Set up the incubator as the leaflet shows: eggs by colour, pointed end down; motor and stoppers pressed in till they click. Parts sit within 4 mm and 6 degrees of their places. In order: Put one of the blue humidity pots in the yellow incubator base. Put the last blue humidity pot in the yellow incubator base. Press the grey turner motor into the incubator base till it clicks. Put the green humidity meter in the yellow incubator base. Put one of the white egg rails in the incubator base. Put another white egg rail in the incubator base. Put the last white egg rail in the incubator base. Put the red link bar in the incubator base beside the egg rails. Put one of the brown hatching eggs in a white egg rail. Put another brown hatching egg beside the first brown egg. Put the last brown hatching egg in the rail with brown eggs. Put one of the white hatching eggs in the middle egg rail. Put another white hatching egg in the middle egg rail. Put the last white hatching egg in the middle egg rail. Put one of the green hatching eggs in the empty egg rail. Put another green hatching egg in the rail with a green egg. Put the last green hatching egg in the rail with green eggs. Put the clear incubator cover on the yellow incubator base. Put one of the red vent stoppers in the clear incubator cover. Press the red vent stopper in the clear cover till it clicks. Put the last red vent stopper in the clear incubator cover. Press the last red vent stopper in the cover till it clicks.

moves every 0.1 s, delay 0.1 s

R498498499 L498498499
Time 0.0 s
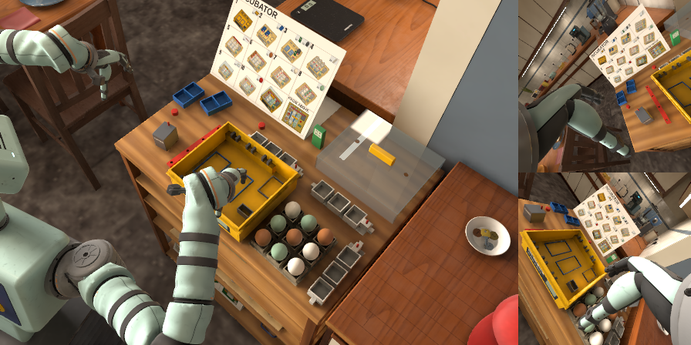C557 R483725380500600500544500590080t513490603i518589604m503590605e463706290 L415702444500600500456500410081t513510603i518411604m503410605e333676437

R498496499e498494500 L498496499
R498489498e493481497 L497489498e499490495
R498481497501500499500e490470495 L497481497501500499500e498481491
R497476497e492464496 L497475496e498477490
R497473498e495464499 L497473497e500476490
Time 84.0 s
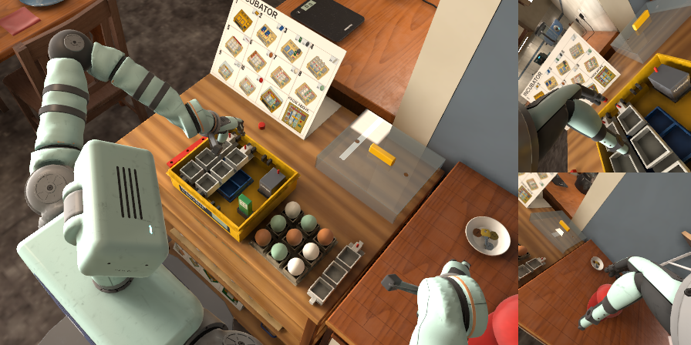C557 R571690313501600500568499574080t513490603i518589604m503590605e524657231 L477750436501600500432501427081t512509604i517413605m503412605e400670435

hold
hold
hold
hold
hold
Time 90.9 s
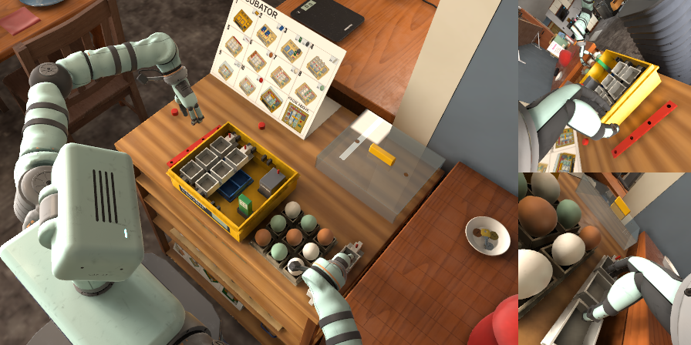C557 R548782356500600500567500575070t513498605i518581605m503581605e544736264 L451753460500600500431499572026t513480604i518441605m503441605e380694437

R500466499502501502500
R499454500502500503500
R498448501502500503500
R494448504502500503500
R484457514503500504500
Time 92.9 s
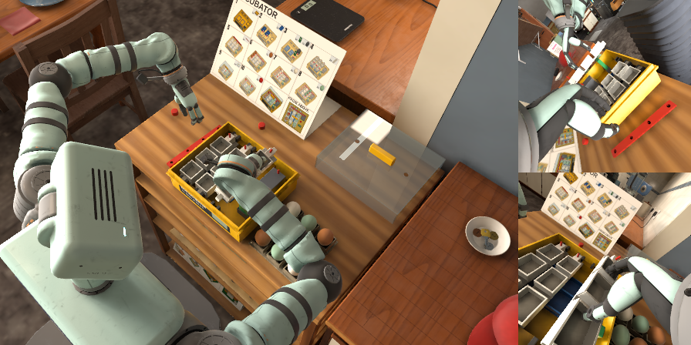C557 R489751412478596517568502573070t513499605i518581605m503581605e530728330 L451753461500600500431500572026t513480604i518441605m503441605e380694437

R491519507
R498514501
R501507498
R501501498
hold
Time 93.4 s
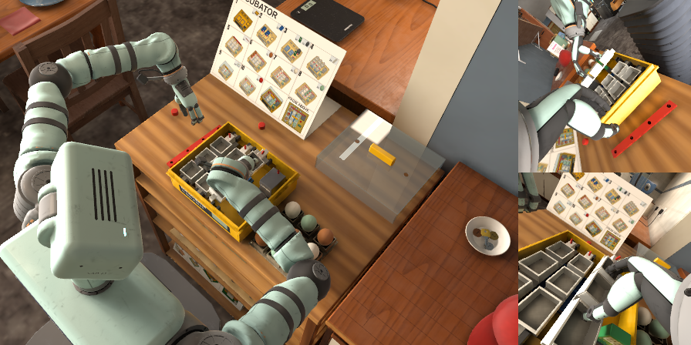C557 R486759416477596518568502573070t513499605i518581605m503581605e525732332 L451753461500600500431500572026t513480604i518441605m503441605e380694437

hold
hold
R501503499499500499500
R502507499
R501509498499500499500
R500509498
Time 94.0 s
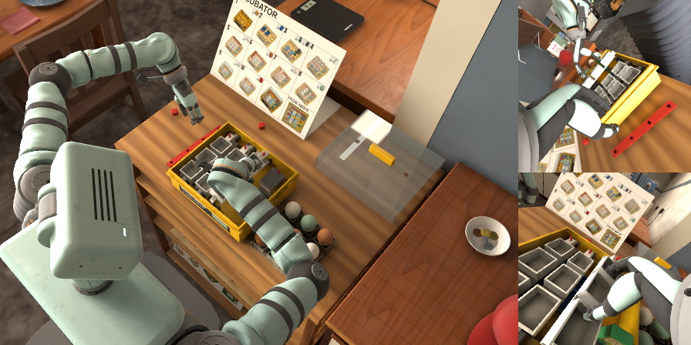C557 R486761416478596517568502573070t513499605i518581605m503581605e525733332 L451753461500600500431500572026t513480604i518441605m503441605e380694437

R500506498
R501503499
R501501500
R501500500
R501499500501500500500
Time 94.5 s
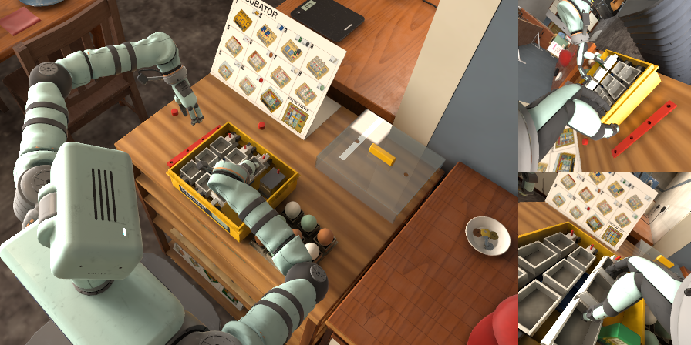C557 R486765416479596516568503573070t513499605i518581605m503581605e524734332 L451753461500600500431500572026t513480604i518441605m503441605e380694437

R501500499501500499500
R501501498501500498500
R500501498502500499500
R500500498
R501499497
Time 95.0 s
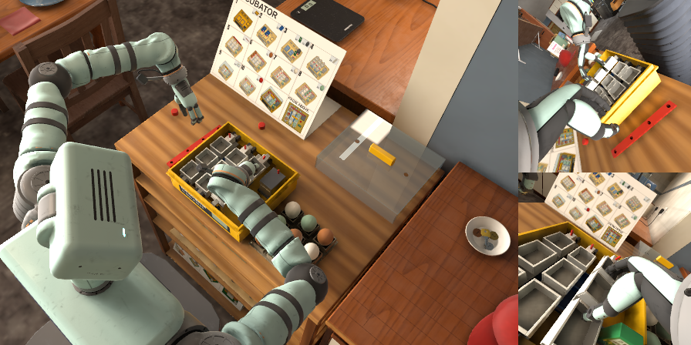C557 R487766416480596518568500573070t513498605i518580605m503581605e524735331 L451753461500600500431500572026t513480604i518441605m503441605e380694437

R502498496
R501498497499500499500
R498499499494500493500
R496500501490500488500
R494502503488500486500
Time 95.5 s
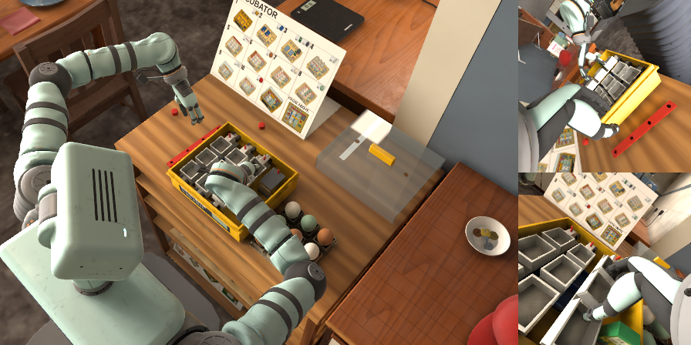C557 R487766416489599510568500574070t513498605i518581605m504581605e521733335 L451753461500600500431500572026t513480604i518441605m503441605e380694437

R494503503488500487500e479487523
R497504501492500492500
R499504500
R500502499
R500501498
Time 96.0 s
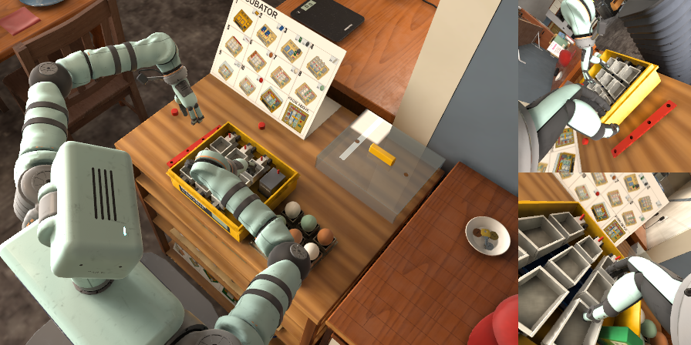C557 R486769417502600498568500574070t513498605i518580605m503581605e515730341 L451753461500600500431500572026t513480604i518441605m503441605e380694437

hold
hold
hold
hold
hold
Rt500510501i500493501m500496500
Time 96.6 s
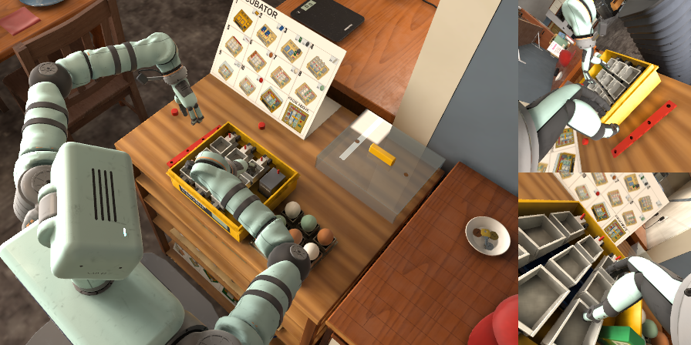C557 R486770417502600498568500574070t513498605i517581605m503581605e515731341 L451753461500600500431500572026t513480604i518441605m503441605e380694437

Rt499500500i500499500m500499500
Rt500499500i500501500m500501500
Rt500499500i500502500m500502500
Rt500499500i500502500m500503500
Rt500498500i500503500m500503500
Rt500495499i500504499m500505500
hold
Ri500502500
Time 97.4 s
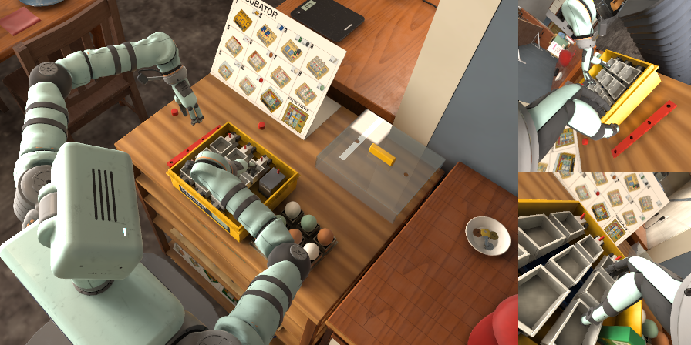C557 R485770417502600498568500574080t512493604i518586605m503587605e515731341 L451753461500600500431500572026t513480604i518441605m503441605e380694437

hold
hold
hold
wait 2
R500494498 L500502498
R500485498 L500510498
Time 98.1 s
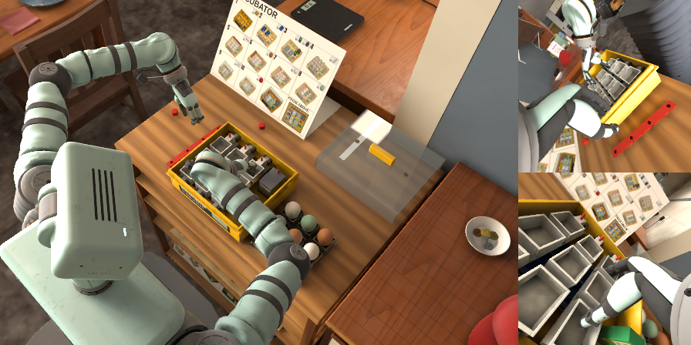C557 R485770417502600498568500574080t512491603i518587605m503588605e515731341 L451753461500600500431500572026t513480604i518441605m503441605e380694437

R503474496 L500521498e504520501
R509463491 L500531498e504529500
R519462484 L499535498
R530470475500500500500 L500532498
R538480468 L501524498
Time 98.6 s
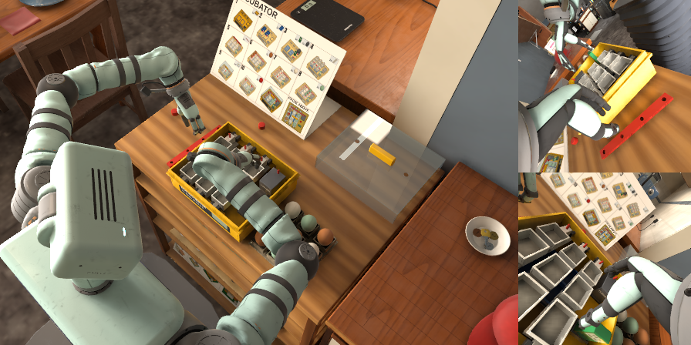C557 R490756414502600499568500574080t512491603i518587605m503588605e520727340 L451767461499600500431500572026t513480604i518441605m503441605e381704437

R542489466500500500500 L500516498
R543494465 L500509498
R542497465 L500503498
R542499465
R542500465 L499498499
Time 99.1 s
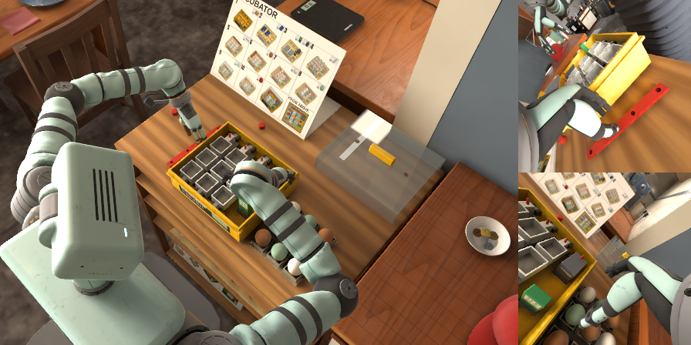C557 R512750396501600500567499574080t512491603i518587605m503588605e539727321 L451776460500600500431500572026t513480604i518441605m503441605e383709436

R542499465500501501500
R542499465
R542499465
R542499466
R542499466
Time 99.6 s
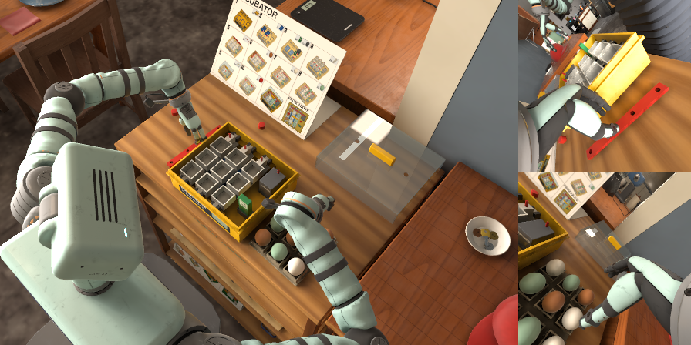C557 R537750375500600500568500573080t512491603i518587605m503588605e550726289 L451776460500600500431500572026t513480604i518441605m503441605e383709436

R542499466
R539499468e500495459
R535499471e498496465
R528499476500500500500
R520499483
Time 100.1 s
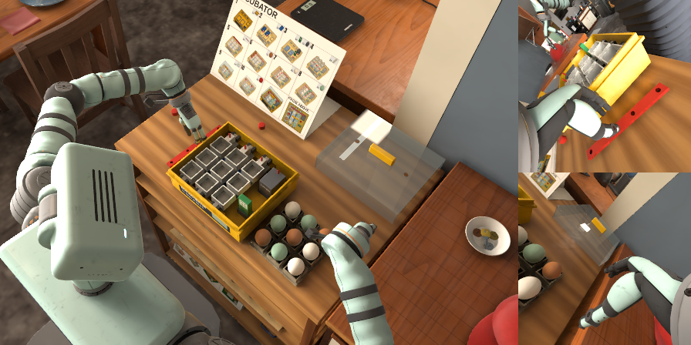C557 R557750359500600500568500573080t512491603i518587605m503588605e551724270 L451776460500600500431500572026t513480604i518441605m503441605e383709436

R512498490
hold
R500499498
R499499499
hold
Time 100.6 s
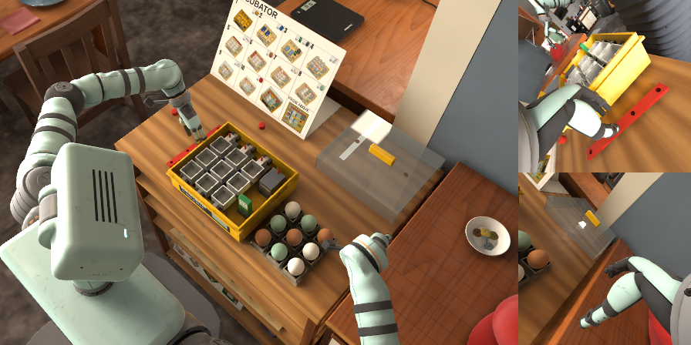C557 R563750354500600500568500573080t512491603i518587605m503588605e550722264 L451776460500600500431500572026t513480604i518441605m503441605e383709436

hold
hold
R499499499
R498499499
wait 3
L499505499
L499512500500499499500
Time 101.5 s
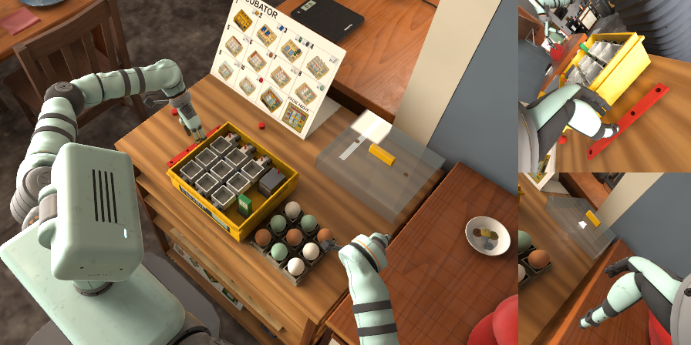C557 R562750354500600500568500573080t512491603i518587605m503588605e550722264 L451776460500600500431499572026t513480604i518441605m503441605e383709436

L500517499m500499500e505518498
L500518500500500500500
L499514499
L499509499t500497500i500502500m500503500
Lt500495500i500504500m500505500
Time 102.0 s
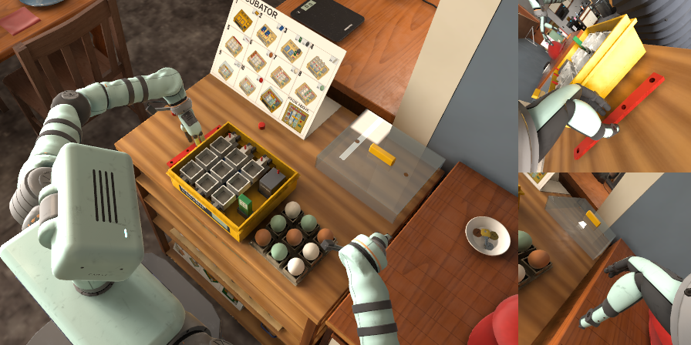C557 R562750354500600500568500573080t512491603i518587605m503588605e550722264 L451785461500600499430500572027t513480604i518441605m503441605e385716435

Li500505500
Lt500495500i500505500m500505500
L500499499t500496500i500505500m500505500
Lt500496500i500505500m500505500
Lt500499500i500501500m500501500
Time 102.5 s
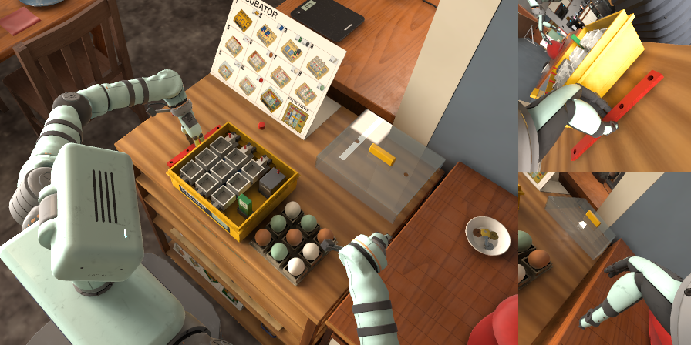C557 R562750354500600500568500573080t512491603i518587605m503588605e550722264 L451786461500600500430500572016t513476605i518447605m503447605e385717435

Lt500494498i500502499m500501499
Lt501489497i500505498m501502498
Lt501487496i500507498m501504498
L499497499
L499490499
L499480499
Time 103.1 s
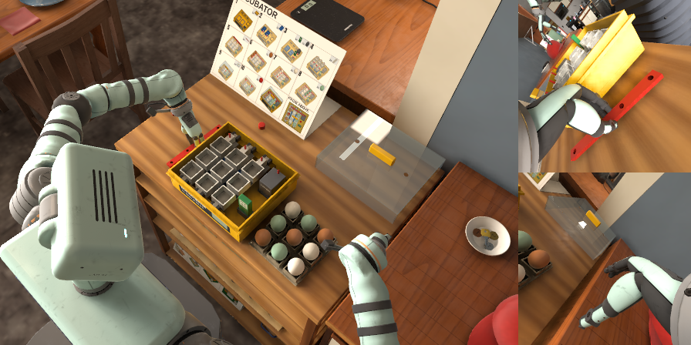C557 R562750354500600500568500573080t512491603i518587605m503588605e550722264 L451785460500600500430500572014t513474604i518448605m504448605e385717435

L500468499
L500459499500498500500
L501458498499488500500
L504461497499478500500
L512467493500472500500
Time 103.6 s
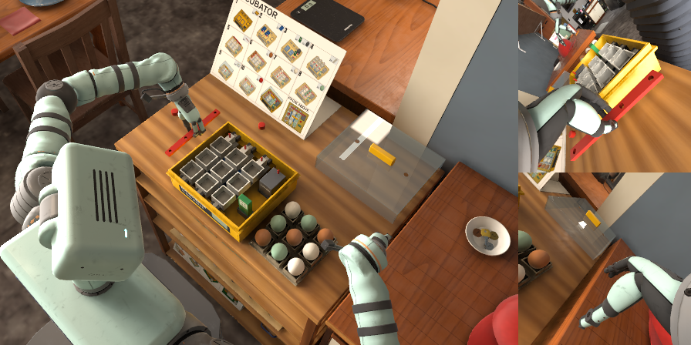C557 R562750354500600500568500573080t512491603i518587605m503588605e550722264 L452767460500600500422500562014t513474604i518448605m504448605e379707436

L521474489500469500500e488478498
L528484486500468500500e498481500
L533493484500468499500e507486502
L534497483500468499500
L534498483500468499500
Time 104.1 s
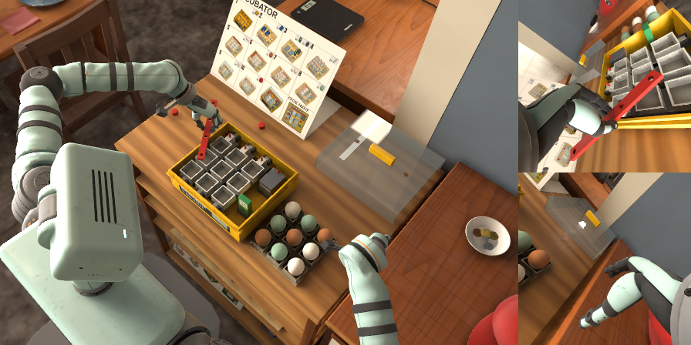C557 R562750354500600500568500573080t512491603i518587605m503588605e550722264 L467758453499600500400499501014t513474604i518448605m504448605e376695436

L535499482500468499500
L535499482500468500500
L535498483501468500500
L535498484501468499500
L533500485501471499500
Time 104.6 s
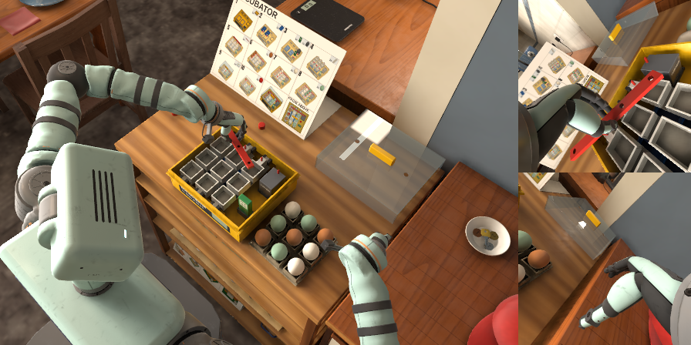C557 R562750354500600500568500573080t512491603i518587605m503588605e550722264 L485757444500600498414499449014t513474604i518448605m504448605e390694438

L529503486501476500500
L520505490502486500500
L510507495501495500500
L503504497t501489497i499508497
hold
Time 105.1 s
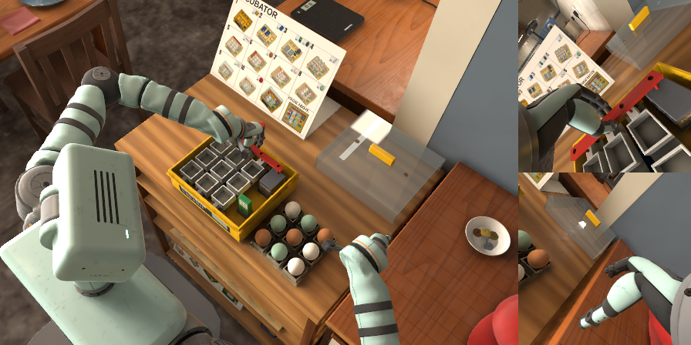C557 R563751354500600500568500573080t512491603i518587605m503588605e550722264 L496760439501600499433500426014t513474604i518448605m504448605e408698437

hold
hold
hold
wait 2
L498499500
L498499501
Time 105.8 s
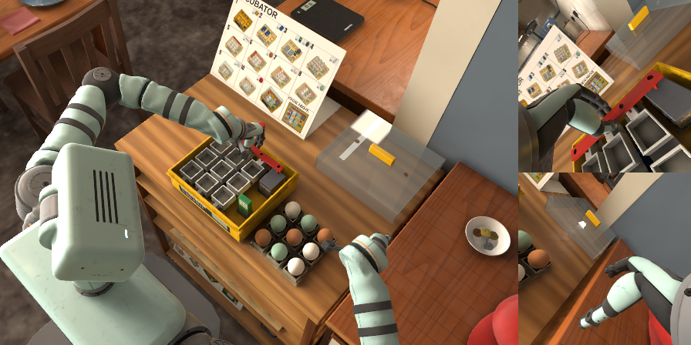C557 R563750354500600500568500573080t512491603i518587605m503588605e550722264 L496760439501600499433500426014t513474604i518448605m504448605e409698437

hold
hold
hold
L499498499503500499500
L500497499505501498500
L500497499503501498500
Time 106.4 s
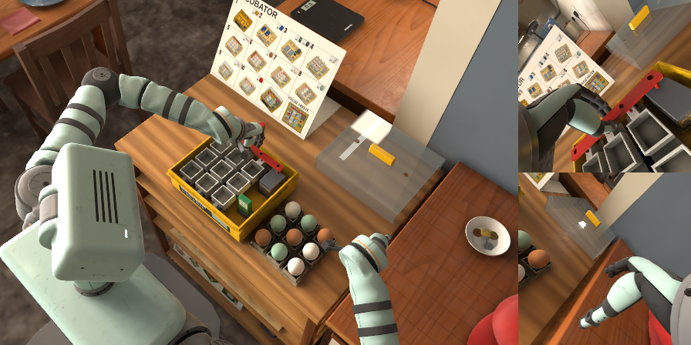C557 R563750354500600500568500573080t512491603i518587605m503588605e550722264 L496760439501600501433501426014t513474604i518448605m504448605e408698437

hold
hold
hold
hold
L498502499
L498505499
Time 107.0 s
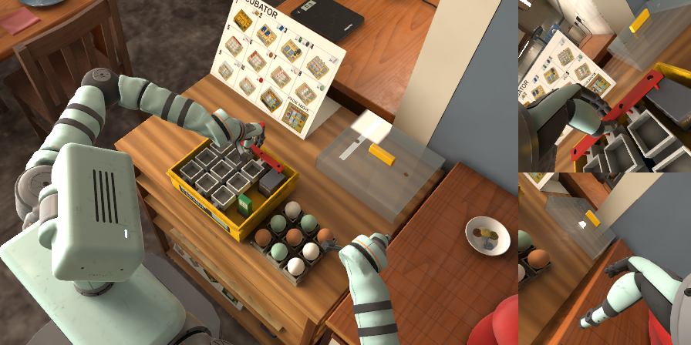C557 R563750354500600500568500573080t512491603i518587605m503588605e550722264 L497760439503600504432504427014t513474604i518448605m504448605e408698437

L499504500500500501500
L499503500
L499502500
L499501500
L499500499
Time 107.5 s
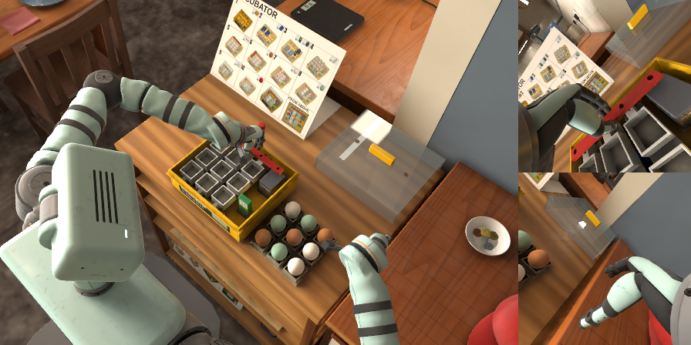C557 R563750354500600500568500573080t512491603i518587605m503588605e550722264 L496763439502600503432504427014t513474604i518448605m504448605e409700437

hold
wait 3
L498501500
L498502500
L499503500
L499504500
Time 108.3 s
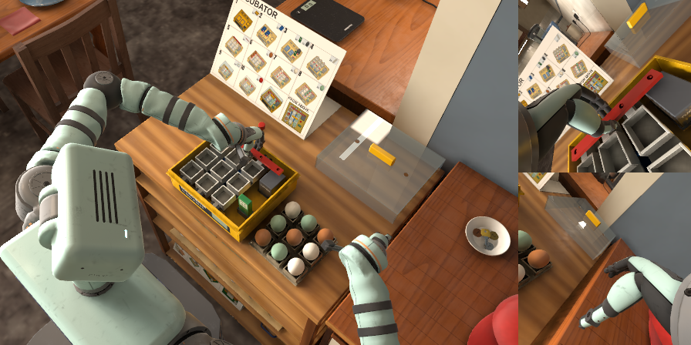C557 R563750354500600500568500573080t512491603i518587605m503588605e550722264 L496764439502600503432504427014t513474604i518448605m504448605e409701437

L499503499
L499501499t501491498i500505499m500503499
L499500499t500497500i500502500m500501500
Lt500501500i500499500m500499500
Lm500499500
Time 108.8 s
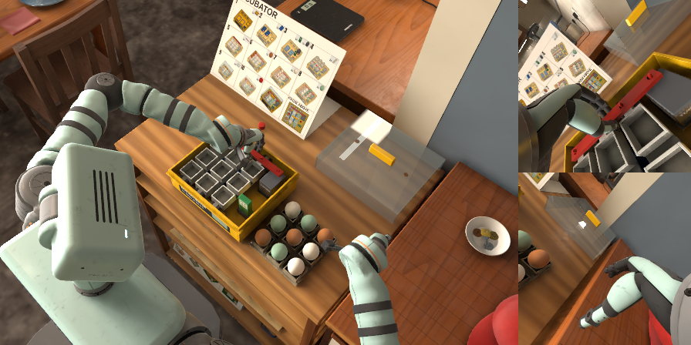C557 R563750354500600500568500573080t512491603i518587605m503588605e550722264 L496766439502600503432504427015t513475605i518448606m504447606e409702436

Lt500502500i500498500m500498500
Lt500502500i500498500m500497500
Lt500506500i500494500m500494500
Lt500505500
hold
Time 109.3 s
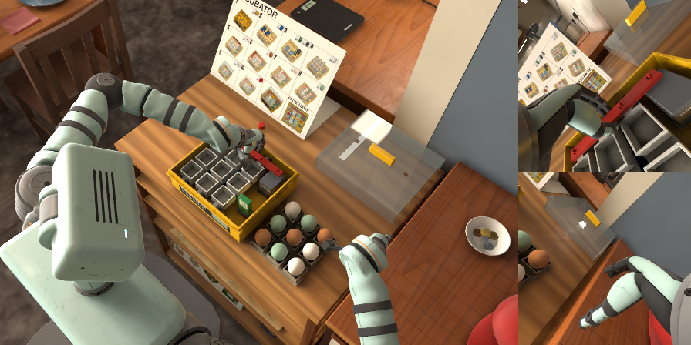C557 R563750354500600500568500573080t512491603i518587605m503588605e550722264 L496766439502600503432504427026t513480605i518442605m504442605e409702436

Li500498500
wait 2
L499497500m500499500
L499490499500501499500
L502483496500503500500t500502500i500498500m500498500
L512484484500507500500
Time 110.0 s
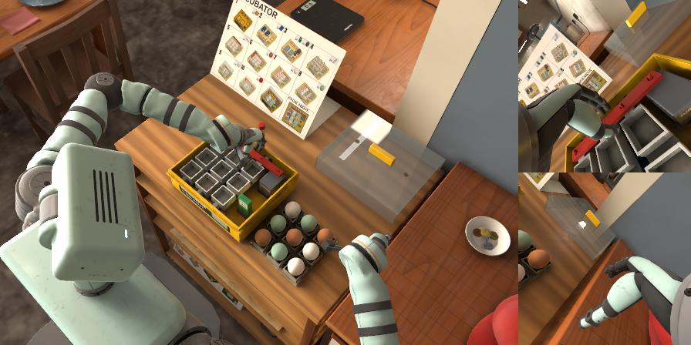C557 R563750354500600500568500573080t512491603i518587605m503588605e550722264 L496765439502600503432504427029t513482605i518440605m504440606e408701437

L523488470499511500500i500498500e521494496
L530492463499514501500t500503500i500497500m500497500
L532495460499515501500t500502500i500498500m500498500
L532497460499515500500t500504500i500496500m500496500
L531498460500515500500t500502500i500499500m500499500
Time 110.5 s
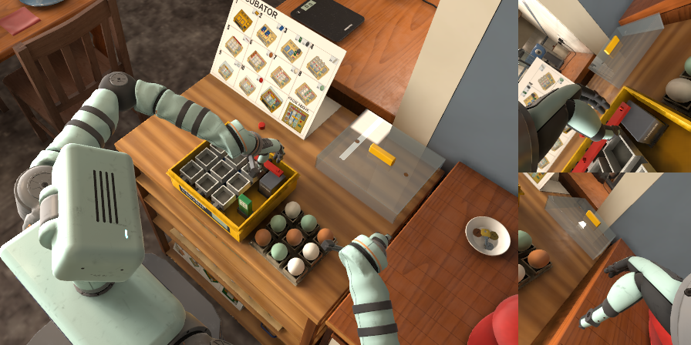C557 R563750354500600500568500573080t512491603i518587605m503588605e550722264 L509760423501600502418502443035t513484605i518437605m504437606e420699434

L530498460500515500500t500504500i500496500m500496500
L530498460499515500500t500502500i500499500m500498500
L531499460499515500500t500505500i500496500m500495500e532503480
L532499460500515500500t500502500i500498500m500499500e531503478
L531500461500515500500t500505500i500495500m500496500e531506475
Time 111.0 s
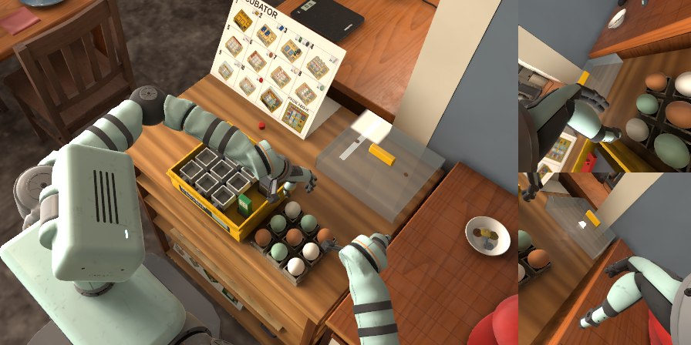C557 R563750354500600500568500573080t512491603i518587605m503588605e550722264 L527760401500600501405500469043t513489605i518433606m504432606e438701424

L530502462499515499500t500502500i500498500m500498500e529508474
L525505467499513499500t500504500i500496500m500496500
L519508475500510500500
L511509485500507499500t500503500i500497500m500497500
L504510493500505499500
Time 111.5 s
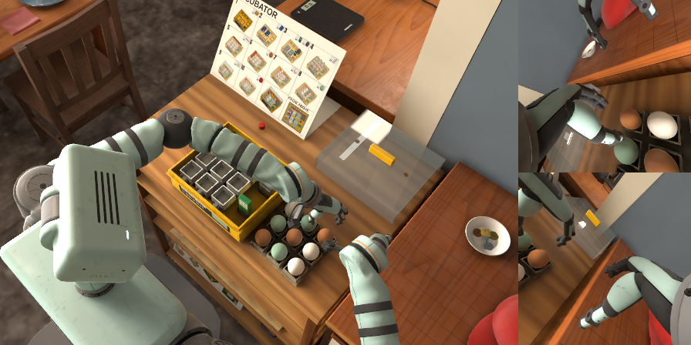C557 R563751354500600500568500573080t512491603i518587605m503588605e550722264 L543763382499600500400499495053t512493605i518428606m504428606e452705411

L500506498
hold
hold
hold
hold
L498506500
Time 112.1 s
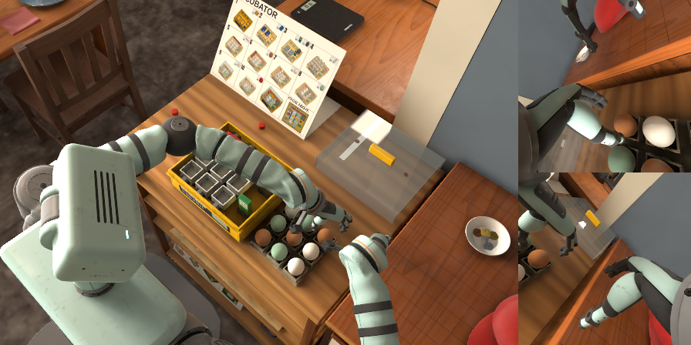C557 R563750354500600500568500573080t512491603i518587605m503588605e550722264 L544766380500600500400500499056t512495605i518426606m504426606e454707409

L497515500499500499500
L497520500
L498521500
L498517500
L498511500
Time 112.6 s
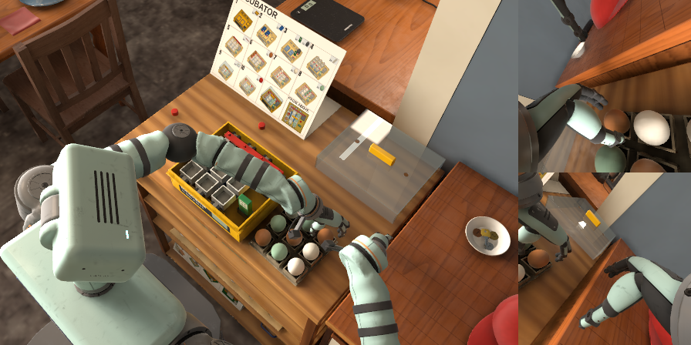C557 R563750354500600500568500573080t512491603i518587605m503588605e550722264 L544774380500600499400500499056t512495605i518426606m504426606e453713407

L498505499
hold
hold
Lt500498500i500502500m500503500
Lt500493500i500507500m500508500
Lt500489500i500511500m500512500
